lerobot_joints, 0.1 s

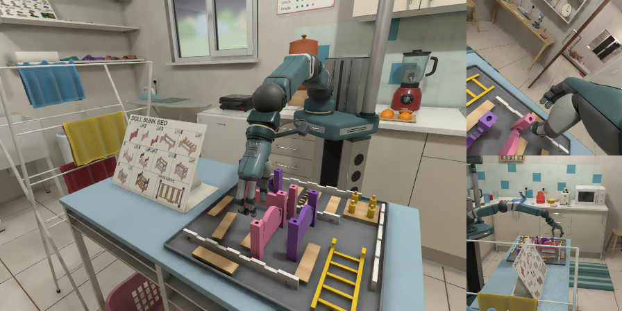R joints -40 65 40 39 5, 651 526 167, -3 4 -100, 81 59 0, 42, tips 15 18 124, 21 75 125, 4 76 125. Torso joints 651. Base. Camera 850 930 462, -32 -87 -37, -93 36 -4
{"j1.pos": -40.4, "j2.pos": 64.7, "j3.pos": 39.6, "j4.pos": 38.7, "j5.pos": 5.4, "grip.pos": 44, "thumb_x.pos": 15.1, "thumb_y.pos": 18.5, "thumb_z.pos": 124.2, "index_x.pos": 21.1, "index_y.pos": 75.4, "index_z.pos": 125.2, "middle_x.pos": 4.1, "middle_y.pos": 75.7, "middle_z.pos": 125.2, "t1.pos": 650.6, "forward.pos": 0.0, "left.pos": 0.0, "turn_left.pos": 0.0}

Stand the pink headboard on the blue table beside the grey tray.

{"j1.pos": -40.4, "j2.pos": 64.5, "j3.pos": 39.2, "j4.pos": 39.3, "j5.pos": 5.4, "grip.pos": 44, "thumb_x.pos": 15.3, "thumb_y.pos": 18.6, "thumb_z.pos": 124.3, "index_x.pos": 21.1, "index_y.pos": 75.6, "index_z.pos": 125.2, "middle_x.pos": 4.2, "middle_y.pos": 75.9, "middle_z.pos": 125.3, "t1.pos": 637.5, "forward.pos": 0.0, "left.pos": 0.0, "turn_left.pos": 0.0}
